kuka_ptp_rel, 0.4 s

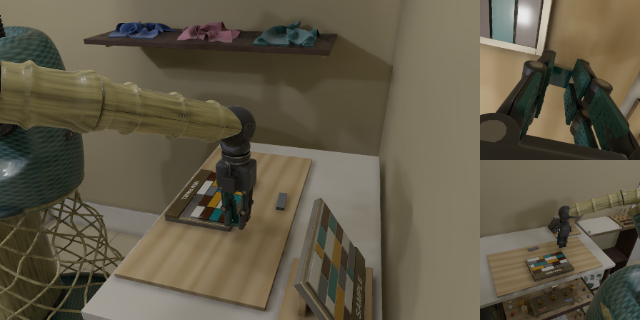R joints 123 43 48 107 -71 -67 -24, 721 -230 72, 0 0 -100, 97 -24 0, 22. Torso joints 587. Base. Camera 835 -987 617, -12 88 -46, 99 13 -2

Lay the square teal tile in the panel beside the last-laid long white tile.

PTP_REL {A1 1.50, A2 -3.63, A3 1.68, A4 10.07, A5 -1.13, A6 2.73, A7 10.25}
GRIP(17.6)
